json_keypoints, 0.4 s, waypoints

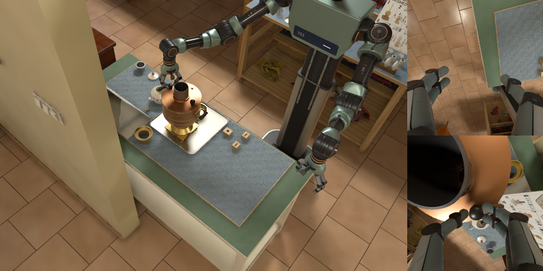R 588 -496 310, 0 1 -100, 84 -55 0, 23, tips 0 -21 145, 12 20 146, -12 19 146. L 661 332 381, 1 1 -100, -27 -96 -1, 92, tips 0 55 145, 12 -55 146, -12 -54 147. Base. Camera 1549 466 1664, -48 -37 -80, -64 77 4
{"right": {"points": [588.3, -496.4, 430.1, 570.4, -483.6, 310.1, 606.6, -507.4, 310.0], "thumb": [0.0, -20.5, 145.2], "index": [11.5, 20.4, 146.5], "middle": [-11.5, 19.4, 146.3]}, "left": {"points": [659.8, 331.0, 501.2, 645.6, 277.6, 380.8, 675.9, 385.9, 381.7], "thumb": [0.0, 55.1, 145.3], "index": [11.5, -54.7, 146.1], "middle": [-11.5, -54.2, 146.6]}, "base": [0.0, 0.0, 0.000]}

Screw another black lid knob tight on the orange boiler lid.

{"right": {"points": [588.1, -497.8, 430.3, 566.2, -502.7, 310.3, 610.1, -491.5, 310.4], "thumb": [0.0, -21.5, 145.2], "index": [11.5, 20.6, 146.4], "middle": [-11.5, 20.4, 146.3]}, "left": {"points": [659.3, 331.1, 501.4, 645.2, 277.8, 381.0, 675.4, 385.7, 381.8], "thumb": [0.0, 55.6, 145.3], "index": [11.5, -54.9, 146.3], "middle": [-11.5, -54.7, 146.6]}, "base": [-0.1, -0.1, 0.000]}
